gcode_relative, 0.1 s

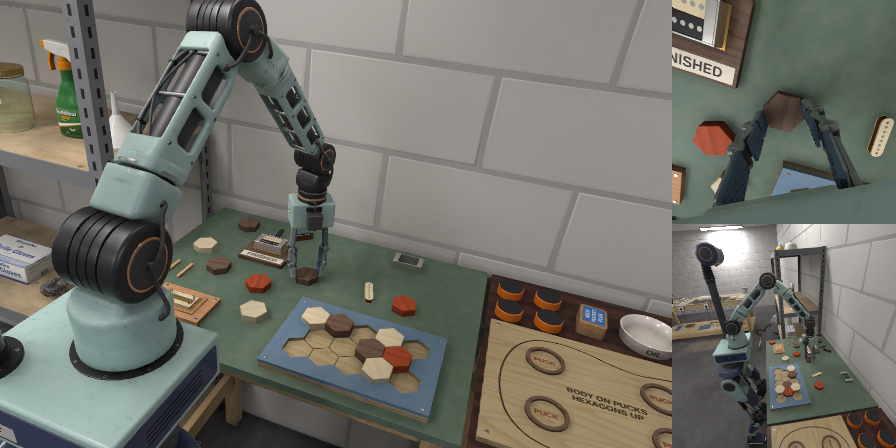R 520 -72 22, 0 1 -100, 56 -83 -1, 51. Base. Camera -383 -426 657, 84 27 -47, 35 -93 8

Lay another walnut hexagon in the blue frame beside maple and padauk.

G91 G1 X-0.7 Y-0.4 Z1.9 A0.0 B0.0 C0.0 S43.0
